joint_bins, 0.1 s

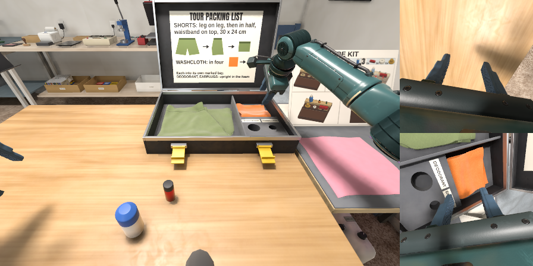R joints 87 26 -66 55 63 -80 -65, 705 -236 929, 47 1 -88, 88 -1 47, 50. L joints 78 100 -58 133 95 -87 -55, 333 381 939, 34 0 -94, -94 0 -34, 60. Torso joints 268. Base. Head 0 38. Camera 116 0 1209, 79 0 -62, 0 -100 0

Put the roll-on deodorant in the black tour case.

128 130 129 136 129 123 135 116 128 128 128 128 128 128 128 139 128 128 128 128 128 128
